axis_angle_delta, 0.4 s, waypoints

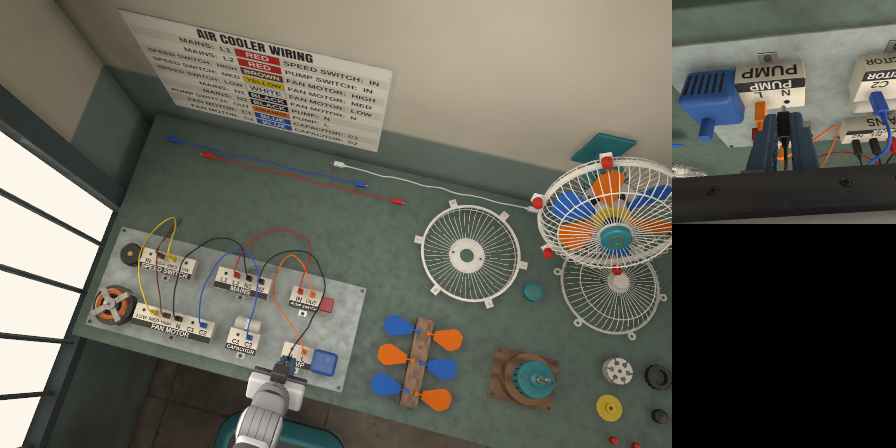R 453 -12 85, 53 -1 -85, 2 100 0, 11. Base. Camera 467 -116 1255, 26 6 -96, 24 -97 0

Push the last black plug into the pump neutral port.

position: 0.0 0.0 -0.3; rotation: 0.53 0.00 -0.85 0.1; gripper: 0.0
base: 0.0 0.0 0.0
